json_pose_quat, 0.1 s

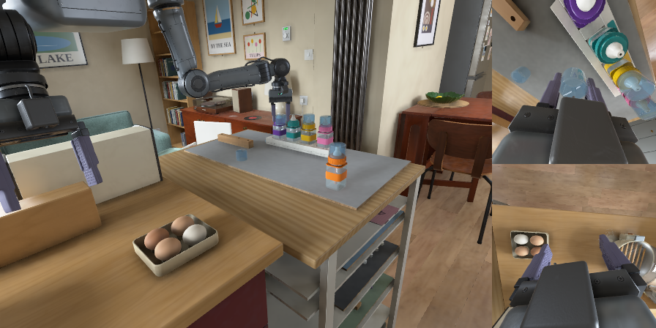R 385 -342 279, 33 -9 -94, -2 -100 9, 94. L 272 594 158, 0 0 -100, 89 45 0, 48. Base. Camera 805 -491 436, -52 77 -37, 84 53 -7
{"right": {"position": [0.385, -0.342, 0.279], "rotation": [0.046, 0.985, 0.000, 0.168], "gripper": 0.094}, "left": {"position": [0.272, 0.594, 0.158], "rotation": [0.002, 0.523, 0.853, 0.000], "gripper": 0.048}, "base": [0.000, 0.000, 0.000]}

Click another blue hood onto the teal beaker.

{"left": {"position": [0.282, 0.638, 0.188], "rotation": [-0.002, 0.485, 0.875, 0.001], "gripper": 0.038}}
